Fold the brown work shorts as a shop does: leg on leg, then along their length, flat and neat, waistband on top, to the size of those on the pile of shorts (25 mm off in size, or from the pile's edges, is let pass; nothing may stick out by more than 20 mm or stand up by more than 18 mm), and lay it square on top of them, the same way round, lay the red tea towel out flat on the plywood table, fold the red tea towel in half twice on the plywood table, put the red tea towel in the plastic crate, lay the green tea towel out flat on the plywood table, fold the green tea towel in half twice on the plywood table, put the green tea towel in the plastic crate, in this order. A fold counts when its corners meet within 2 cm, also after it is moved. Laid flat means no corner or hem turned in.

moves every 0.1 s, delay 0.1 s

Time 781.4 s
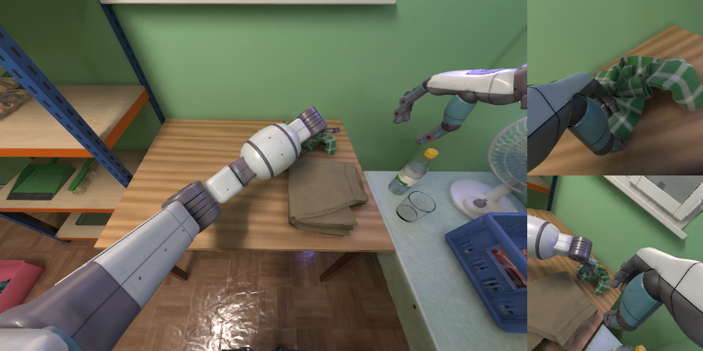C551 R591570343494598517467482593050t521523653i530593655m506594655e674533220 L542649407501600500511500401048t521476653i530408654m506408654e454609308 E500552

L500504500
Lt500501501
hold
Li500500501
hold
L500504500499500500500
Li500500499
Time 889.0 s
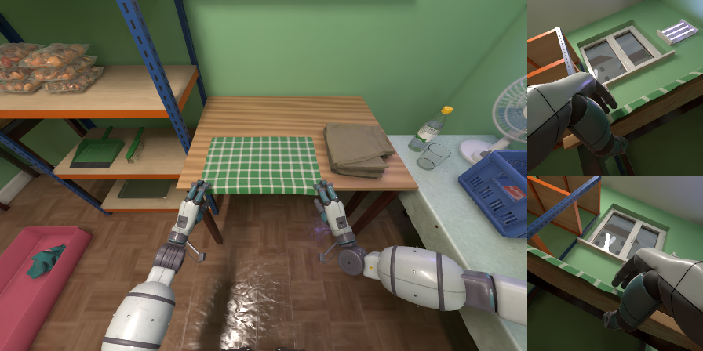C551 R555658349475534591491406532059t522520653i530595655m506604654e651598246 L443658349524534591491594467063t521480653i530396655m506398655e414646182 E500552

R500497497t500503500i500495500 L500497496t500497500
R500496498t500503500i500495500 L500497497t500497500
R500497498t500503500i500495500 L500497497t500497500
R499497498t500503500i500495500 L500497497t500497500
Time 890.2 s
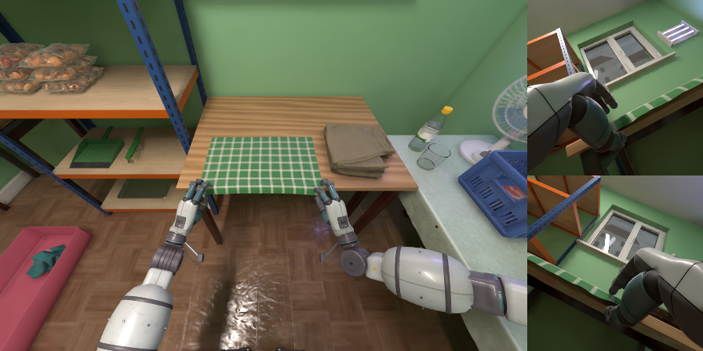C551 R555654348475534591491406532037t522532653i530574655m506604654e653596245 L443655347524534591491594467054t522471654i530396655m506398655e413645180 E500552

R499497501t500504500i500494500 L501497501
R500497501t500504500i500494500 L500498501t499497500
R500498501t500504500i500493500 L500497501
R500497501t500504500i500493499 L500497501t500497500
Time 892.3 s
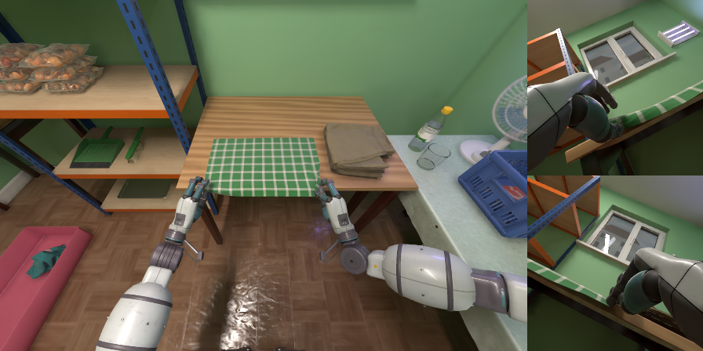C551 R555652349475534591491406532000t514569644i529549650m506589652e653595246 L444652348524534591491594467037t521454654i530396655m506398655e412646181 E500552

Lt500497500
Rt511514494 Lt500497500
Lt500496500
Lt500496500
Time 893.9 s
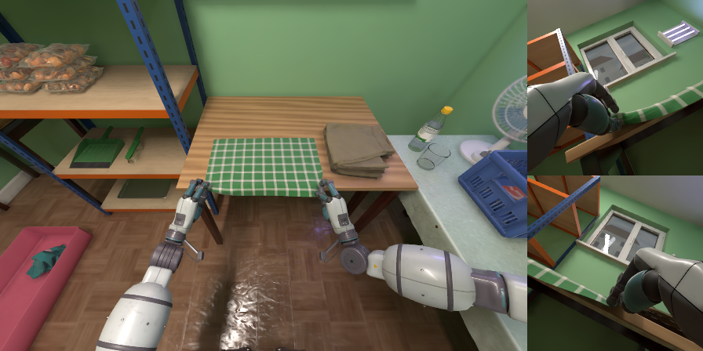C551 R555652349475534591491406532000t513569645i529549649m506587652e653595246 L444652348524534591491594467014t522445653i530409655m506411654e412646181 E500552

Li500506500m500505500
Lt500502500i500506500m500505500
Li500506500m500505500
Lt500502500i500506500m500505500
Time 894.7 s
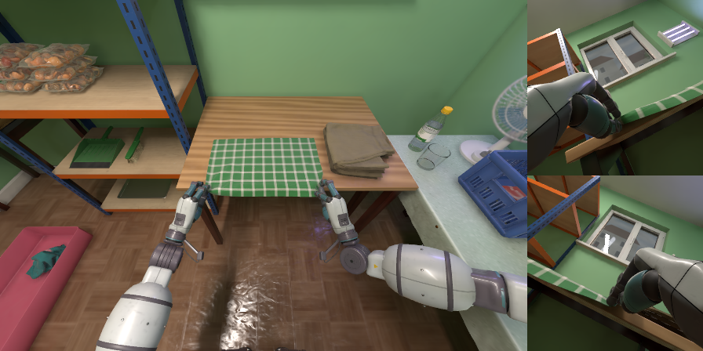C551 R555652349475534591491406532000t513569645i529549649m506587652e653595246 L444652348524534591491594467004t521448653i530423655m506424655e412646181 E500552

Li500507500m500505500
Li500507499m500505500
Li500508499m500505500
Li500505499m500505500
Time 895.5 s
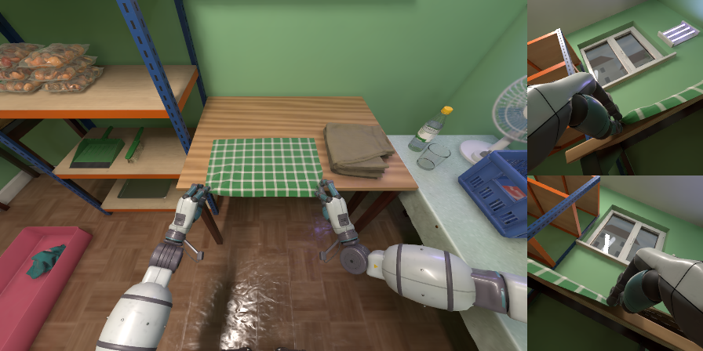C551 R555652349475534591491406532000t513569645i529549649m506587652e653595246 L444652348524534591492594467000t521451654i530429656m506436655e412646181 E500552

Lt503472489i499521492m501508495
Lt505462482i499529488m501511493
hold
Li499529487
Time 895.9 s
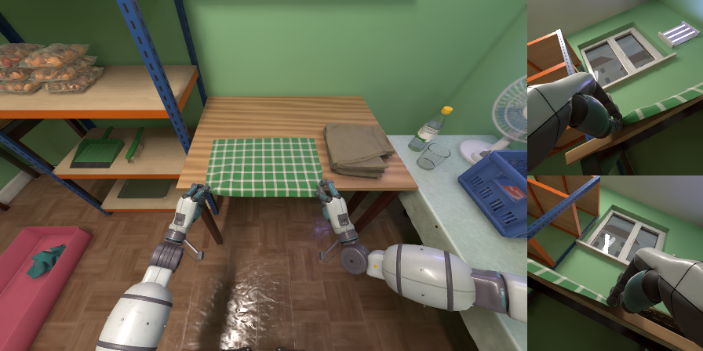C551 R554652349475534591491406532000t513569645i529549649m506587652e653595246 L444651348524534591491594467000t521447653i529429656m506438654e412646181 E500552

hold
Rt510506498i500496498m500503500 L500502500t504473488i500522491m500503497
R500498500t508477508i501524507m500512502 L500501500t501503499i500496499m500487501
R500497500t503455509i501552507m500520502 L500500500t501533502i500468500m499462504
Rt501446508i501557505m500519502 Lt501544501i500463499m499459502
Rt510445504i498549499 Lt500540500i500469499m500473500
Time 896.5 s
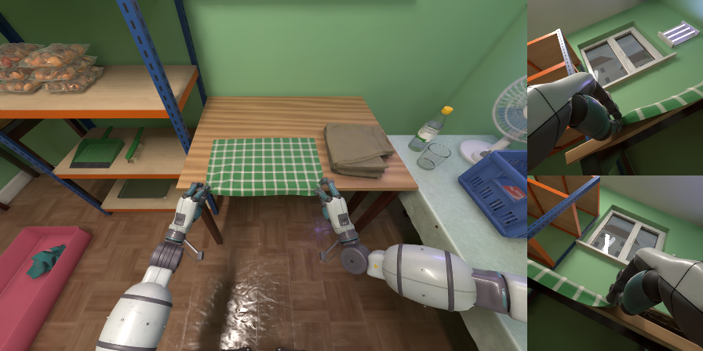C551 R555651349475534591491406532005t514557649i531566654m506598654e653595246 L444652348524534591491594467012t522454654i530421656m506423655e412645181 E500552

Rt506471499i498519497m500505500 Li500487498m501484498
R500501500t503489499i499505499
L500501500
R500502499i500498501 L499502499
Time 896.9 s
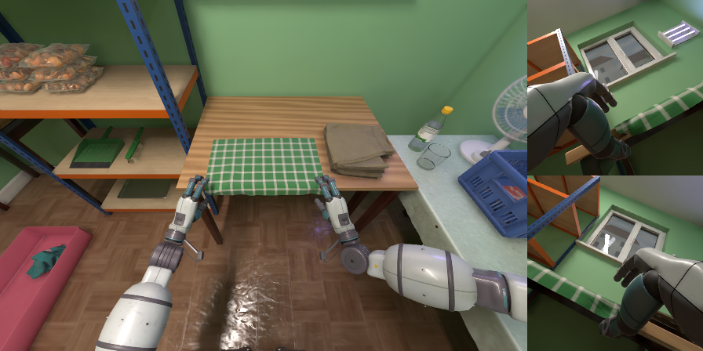C551 R555651349475534591491406532086t522505653i529612654m506610655e653595246 L444651348524534591491594467082t522493654i530390655m506391655e412645181 E500552

R500502499t500501500 L499503499
R500503498 L500502498
R500502497 L500502497
R500503495 L500502495
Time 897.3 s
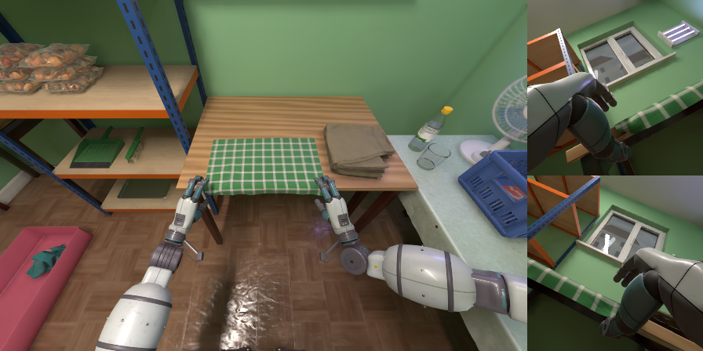C551 R555652349475534591491406532084t521505653i530610655m506610655e653595246 L444652348524534591491594467084t521495654i530390654m506390655e412645181 E500552

R501502494 L500502494
R501503494 L500502494
R500502495 L500503495
R500503495 L499503495
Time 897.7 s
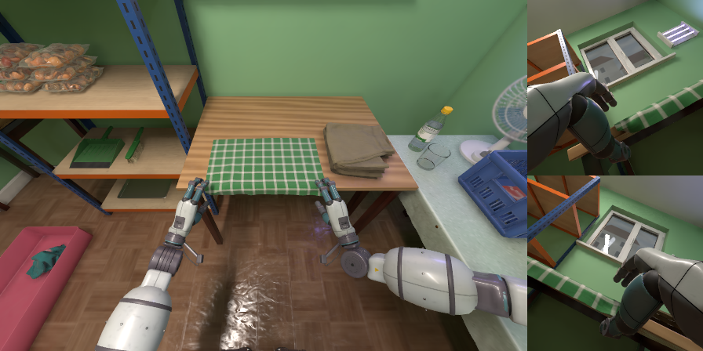C551 R555653346475534591491406532084t521506653i530610655m506610655e654595245 L444653346524534591491594467084t521495654i530390654m506390655e413645179 E500552

R500502495 L499502495
R500502495 L500502495
R500502495 L500502495
R500502495 L500503494
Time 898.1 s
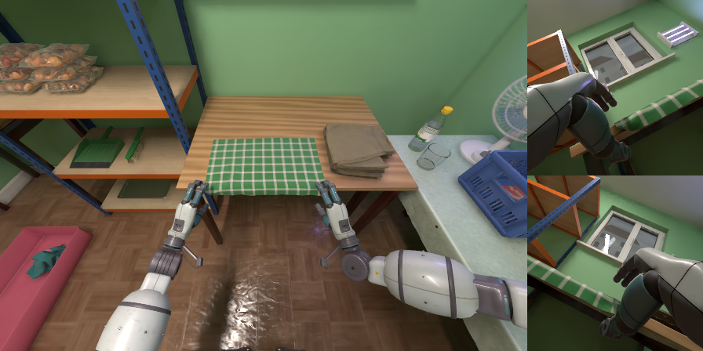C551 R555654344475534591491406532084t521506653i530610655m506610655e654596244 L443654344524534591491594467084t521495654i530390654m506390655e413644177 E500552

R500502494 L500502494
R500502494 L500502495
R500502494 L500502495
R500502495 L500502495
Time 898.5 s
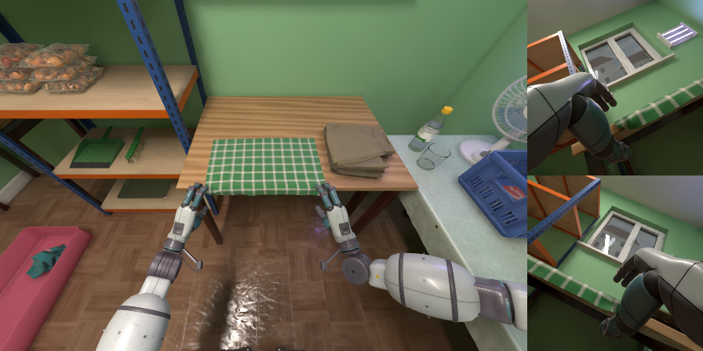C551 R555655342475534591491406532084t521506653i530610655m506610655e654596243 L443655341524534591491594467084t521495654i530390654m506390655e413644175 E500552

R500502495 L500502495
R500502496 L500502496
R500502498 L500503497
R500502499
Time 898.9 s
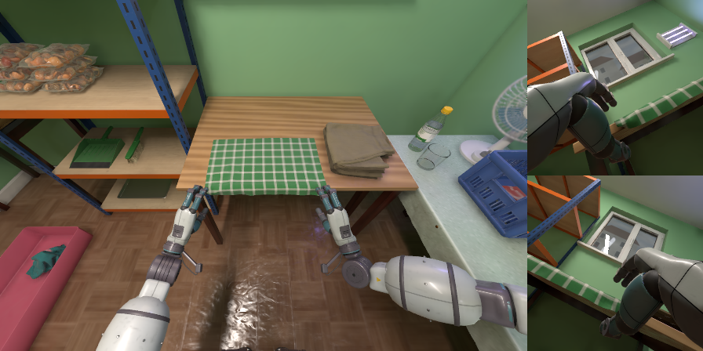C551 R555655340475534591491406532084t521506653i530610655m506610655e654596242 L443656339524534591491594467084t521495654i530390654m506390655e414643173 E500552

hold
hold
hold
R501500502 L503500502
R501500505 L506500504
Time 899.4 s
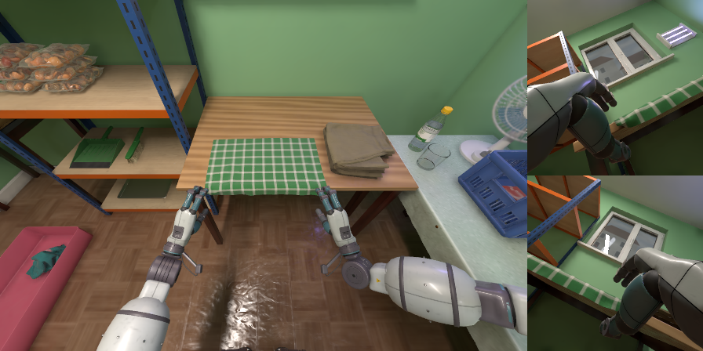C551 R555656340475534591491406532084t521506653i530610655m506610655e654596242 L443656339524534591491594467084t521495654i530390654m506390655e414643173 E500552

R501499507 L509499507
R501499509 L510499508
R502499509e499498506 L511499510
R502499510 L510499510
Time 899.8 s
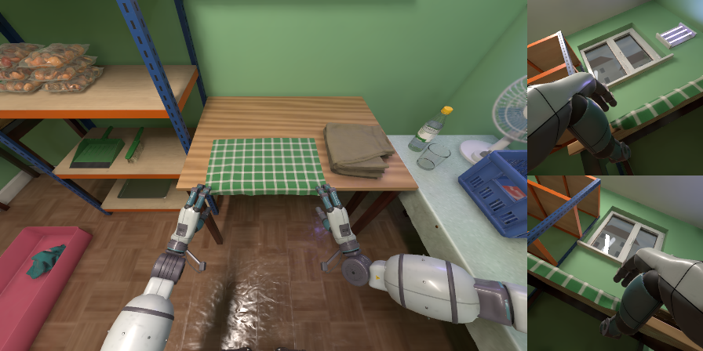C551 R555656342475534591491406532084t521506653i530610655m506610655e654596243 L446656341524534591491594467084t521495654i530390654m506390655e416645175 E500552

R502499510499500500500 L509499510
R501499510 L508499510
R501499510 L507498510
R501499511 L505499511
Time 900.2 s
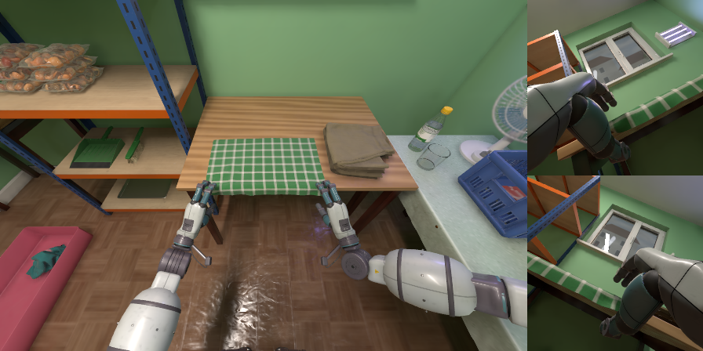C551 R556656346475534590491406533084t521506653i530610655m506610655e653596245 L450656346524534591491594467084t521495654i530390654m506390655e418647179 E500552

R502499512 L504499512
R502499512500501501500 L503499513
R501499513 L502499514
R500499515 L501500515
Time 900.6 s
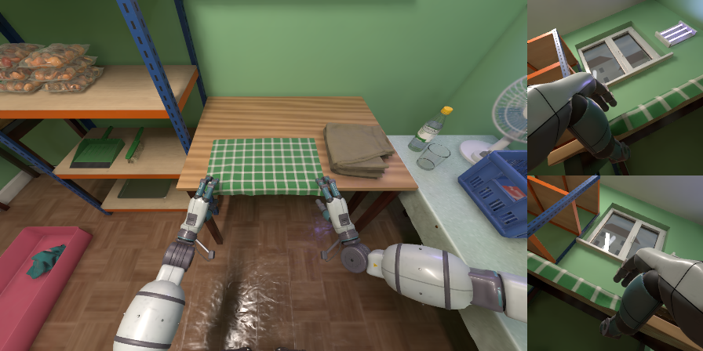C551 R557655351475534591491406533084t521506653i530610655m506610655e652596246 L452655350524534591491594467084t521495654i530390654m506390655e419648183 E500552

R500499517 L500499516
R500499516 L500499515
R500499512 L499498512
R500498508 L499497508
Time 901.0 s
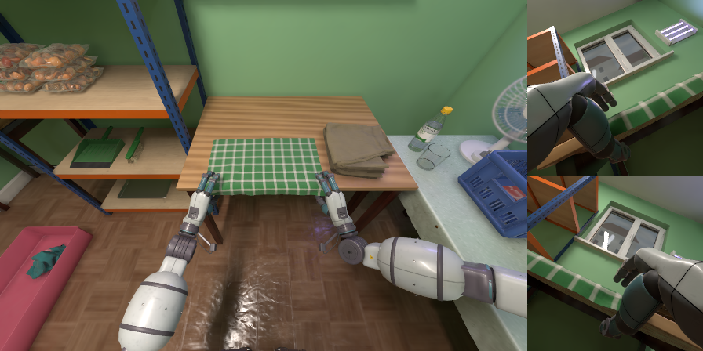C551 R557655358475534591492406533084t521506653i530610655m506610655e651597249 L452655357524534591491594467084t521495654i530390654m506390655e419649189 E500552

R500494504e502495504 L499494504
R500490500 L500490500
R500490494 L500490494
R500493489 L499493490
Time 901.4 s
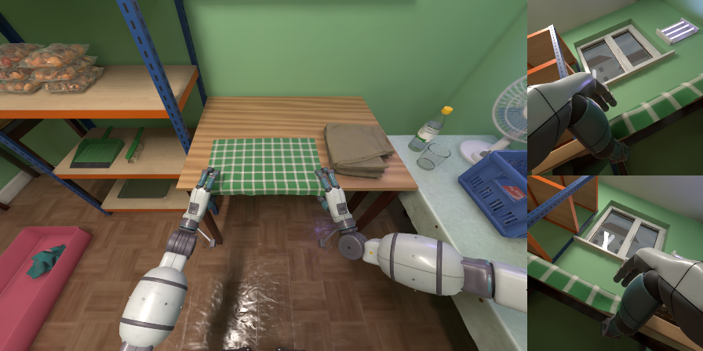C551 R557653360475534591492406533084t521506653i530610655m506610655e651596250 L452653359524534591491594467084t521495654i530390654m506390655e418650191 E500552

R500494489 L498494488
R499492490 L498493489
R500491492 L498491491
R500490493 L498489493
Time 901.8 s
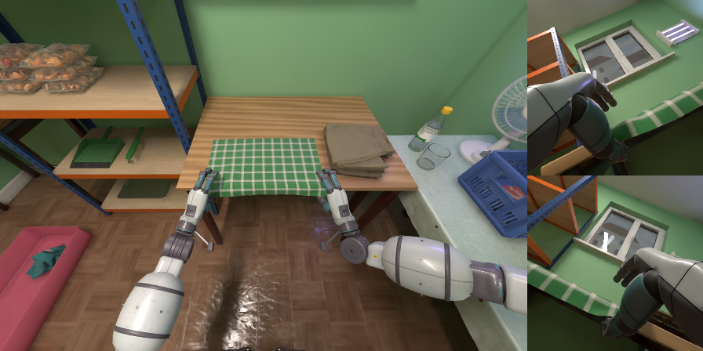C551 R556650356475534591492406533084t521506653i530610655m506610655e653594248 L452650355524534591491594467084t521495654i530390654m506390655e417648187 E500552

R500489495 L498489494
R500488496 L497489495
R500489497 L497489497
R500490498 L497490498
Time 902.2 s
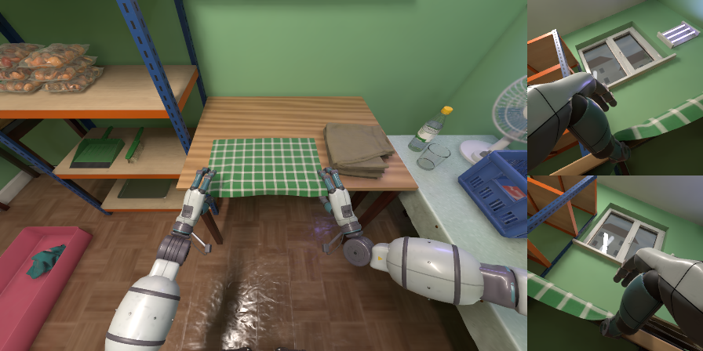C551 R556645353475534591492406533084t521506653i530610655m506610655e655591246 L451645352524534591491594467084t521495654i530390654m506390655e415647184 E500552

R500492499 L498491499
R501494500 L498494500
R500497500
hold
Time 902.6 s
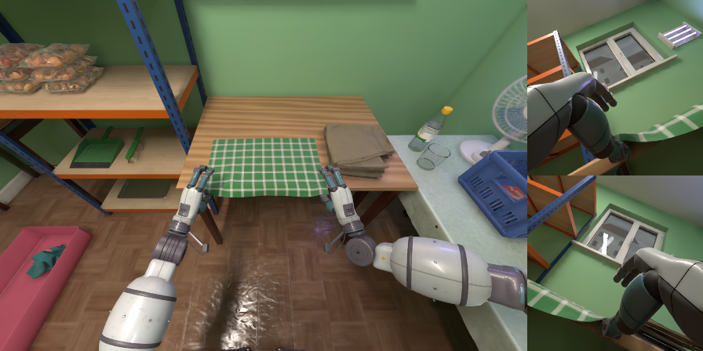C551 R557642353475534591492406533084t521506653i530610655m506610655e656590245 L450642351524534591491594467084t521495654i530390654m506390655e413647184 E500552

hold
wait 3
Rt500503500m500498500 L499500499
R500501500t500506500i500497500m500495500 L499501498
R500502499m500495500 L499501498
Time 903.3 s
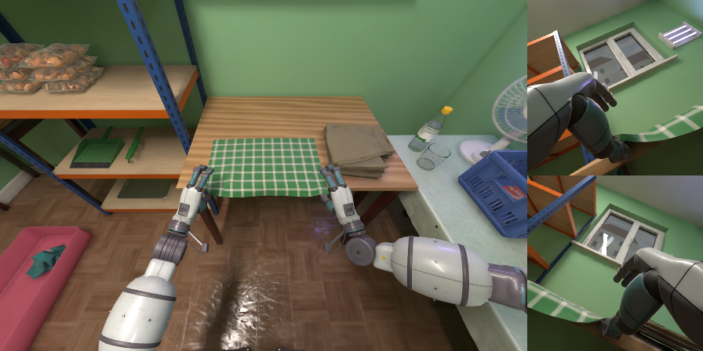C551 R557641353475534591492406533083t521506653i530610655m506610655e657590245 L449641351524534591491594467084t521495654i530390654m506390655e413646184 E500552

R500503499t500505500i500497500m500495500 L499501498
R501504499t500505500i500497500m500495500 L499501498
R501504499t500505500i500497500m500495500 L499501497
R501504499t500504500i500496500m500495500
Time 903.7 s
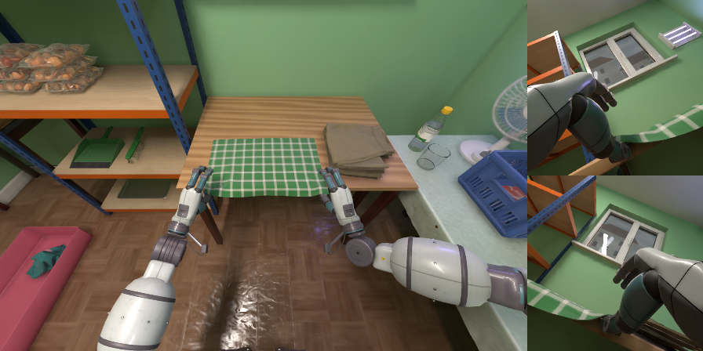C551 R557642352475534591492406533072t521513653i529606655m506603655e656590245 L449642351524534591491594467084t521495654i530390654m506390655e413646183 E500552

R500503499t500504500m500495500 L499500498
R500503499t500504500i500496500m500495500 L499501498
R500503499t500504500i500496500m500495500 L499501497
R501503499t500503500i500496500m500495500 L499501497
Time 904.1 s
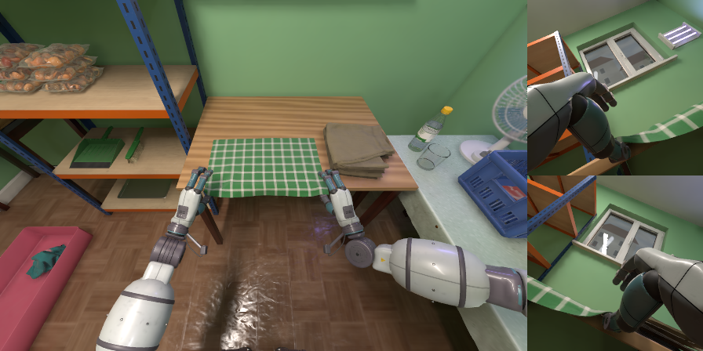C551 R557644352475534591492406533061t522518653i529602655m506597655e656591245 L449642350524534591491594467084t521495654i530390654m506390655e413646182 E500552

R501503499t500503500i500495500m500495500 L499500498
R500503499t500503500i500495500m500495500
R500504498t500504500i500494500m500495500
R500503498i500494500m500495500
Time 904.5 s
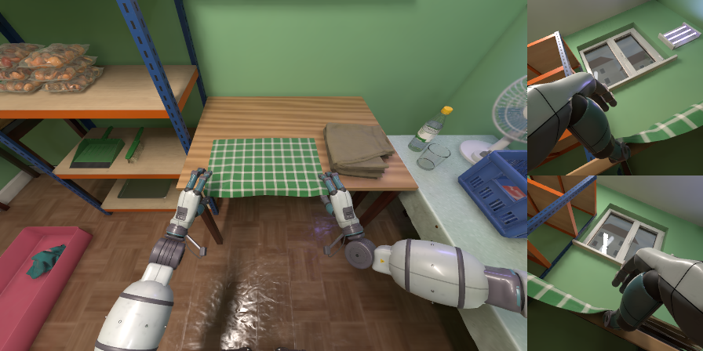C551 R557645351475534591492406533051t522522653i529596655m506591655e656591245 L448642349524534591491594467084t521495654i530390654m506390655e413646181 E500552

R500503499t500504500i500494500m500495500e500498503
R500503499t500504500i501494500m500495500
R500504499t500504500i501493500m500495500
R501504499t500504500i500493500m500495500 L500501500
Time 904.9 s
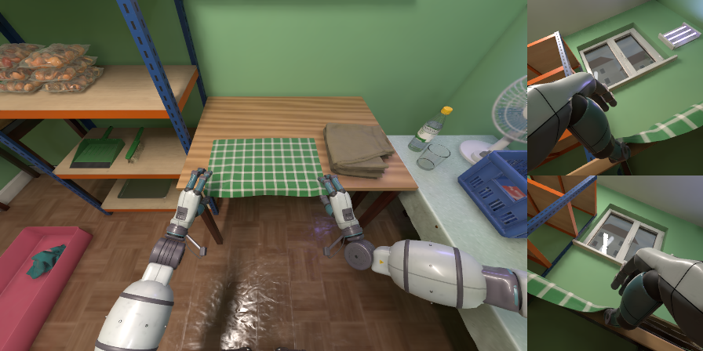C551 R557646351475534591492406533040t522526653i530588655m506584655e655591246 L448642349524534591491594467084t521495654i530390654m506390655e413646181 E500552

R501503499t500504500i500493500m500495500
R501503499t500504500i500493500m500495500
R500504499t500504500i500493500m500495500
R500503499t499505500i500493500m500495500
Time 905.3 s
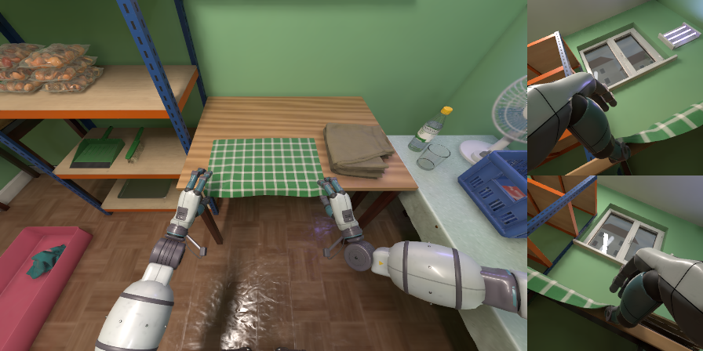C551 R557648350475534591492406533028t522531653i530579655m506578655e655592246 L448643349524534591491594467084t521495654i530390654m506390655e413646181 E500552

R500503499t499505500i500493500m500495500
R500503499t500505500i500493499m500495500
R500503499t500505500i500493499m500495500
R500503499t500505500i500494500m500494500
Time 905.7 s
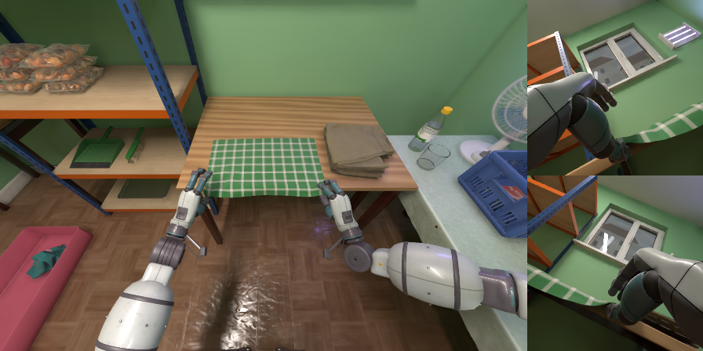C551 R557649350475534591492406533014t521536653i530571655m506571655e655593246 L448643349524534591491594467084t521495654i530390654m506390655e413646181 E500552

R500503499t500505500i500495500m500494500
R500503499t500505500i500494500m500494500
R500502499t500505500i500495499m500494499
Rt500505500
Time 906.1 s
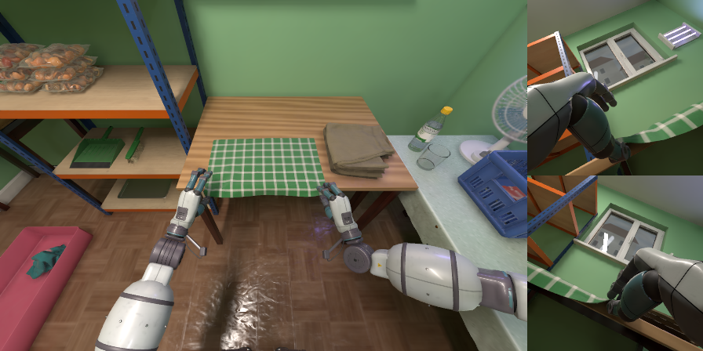C551 R557650350475534591492406533003t522542653i530564655m506565655e655593245 L448643349524534591491594467084t521495654i530390654m506390655e413646181 E500552

Rt500507499
Rt500509498i499494498m500497499
Rt502523492i499484494m500492496
Rt504535485i498476489m501487493
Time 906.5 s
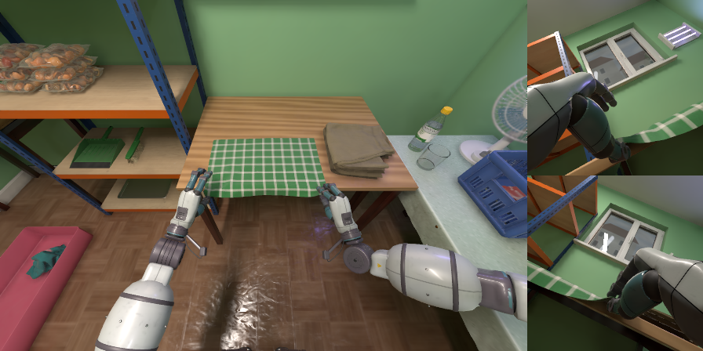C551 R557651349475534591492406533000t521543654i530563655m506562655e655593245 L448643349524534591491594467084t521495654i530390654m506390655e413646181 E500552

Rt504539482i498474487m501486492
hold
hold
Rt505538483
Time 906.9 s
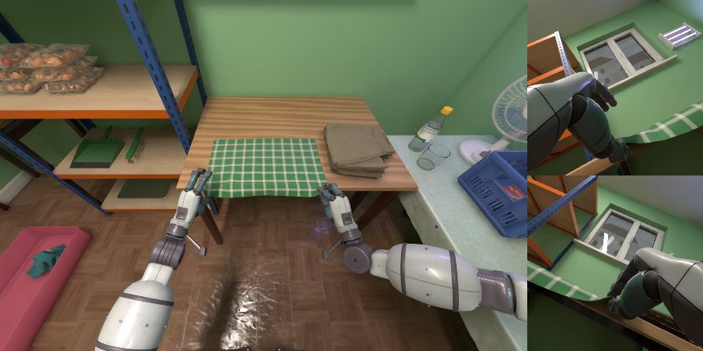C551 R557651349475534591492406533000t521544654i529562655m503561655e655593245 L448643349524534591491594467084t521495654i530390654m506390655e413646181 E500552

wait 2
Li500501500m500501500
L500501499t500497500i500505500m500504500
L500502499t500496500i500506500m500505500
L500503499t500496500i500506500m500505500
L499504499t500496500i500506500m500505500
L499504499i500505500m500505500
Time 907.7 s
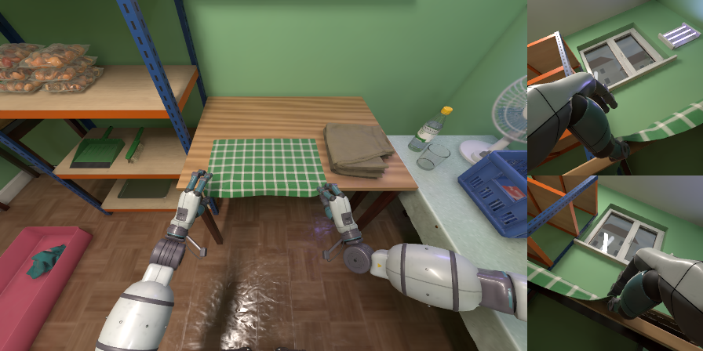C551 R557651349475534591492406533000t521544654i529562655m503561655e655593245 L448643348524534591491594467075t522491654i530397654m506395655e413646181 E500552

L500504499t500496500i500505500m500505500
L500503499t500496500i500505500m500505500
L500504499t500496500i500505500m500505500
L499503499t500496500i500505500m500505500
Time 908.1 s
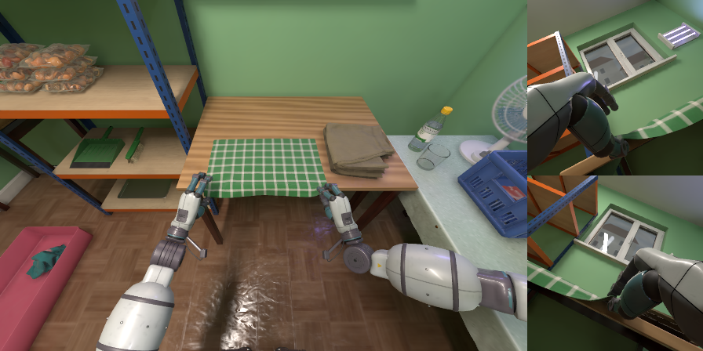C551 R557651349475534591492406533000t521544654i529562655m503561655e655593245 L448645348524534591491594467063t522486653i530403654m506402655e413646180 E500552

L500504499t500496500i500505500m500505500
L500503499t500496500i500505500m500505500
L500504499t500495500i500505500m500505500
L500503499t500495500i500504500m500505500
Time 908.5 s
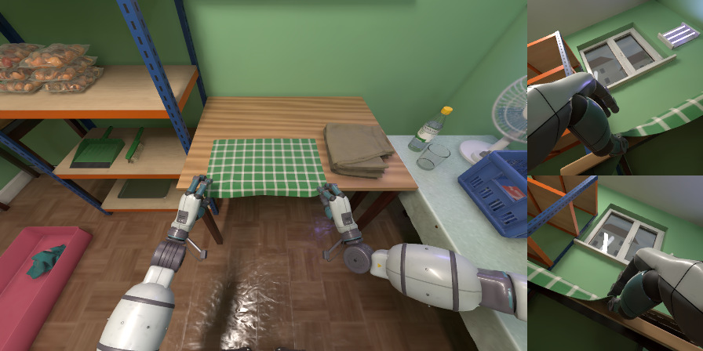C551 R557651349475534591492406533000t521544654i529562655m503561655e655593245 L448646348524534591491594467052t522482653i530410654m506408655e414646180 E500552

L500504499t500495500i500504500m500505500
L500503499t500495500i500504500m500505500
L499503499t500495500i500504500m500505500
L499503499t500495500i500504500m500505500
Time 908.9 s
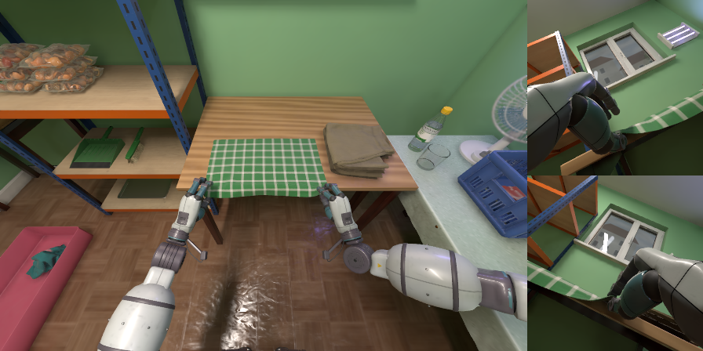C551 R557651349475534591492406533000t521544654i529562655m503561655e655593245 L448648347524534591491594467040t522476654i530415654m506415655e414646180 E500552

L500504499t499494500i500504500m500505500
L500503499t499494500i500504500m500505500
L500503499t500494500i500505500m500505500
Lt500494500i500505500m499505500
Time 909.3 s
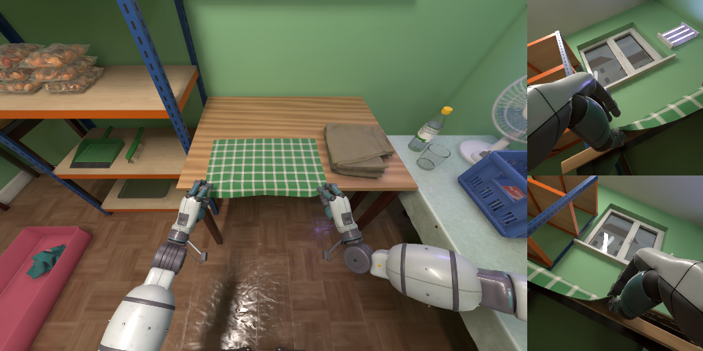C551 R557651349475534591492406533000t521544654i529562655m503561655e655593245 L448649347524534591491594467028t521469654i530420654m506421655e414646179 E500552

L500503499t500494500i500505500m499506500
L500503500t500494500i500505500m500506500
L500503500t500494500i500505500m500506500
L500502500t500494500i500505500m500506500
